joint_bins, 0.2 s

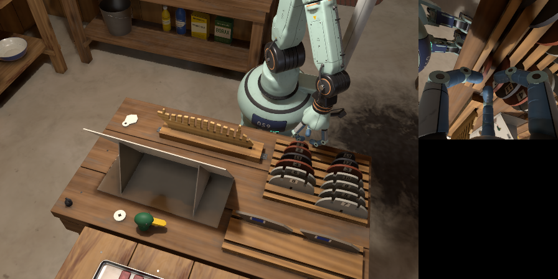R joints -36 -5 140 -18 37 50, 230 145 939, 6 -7 -100, 100 0 6, 20, tips 0 -18 132, 16 9 133, -16 9 132. Torso joints 230. Base. Camera 1077 29 1882, -61 -17 -77, -29 96 2

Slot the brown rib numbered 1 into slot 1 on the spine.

130 138 132 122 114 134 37 128 128 128 128 128 128 128 128 128 128 128 128 128
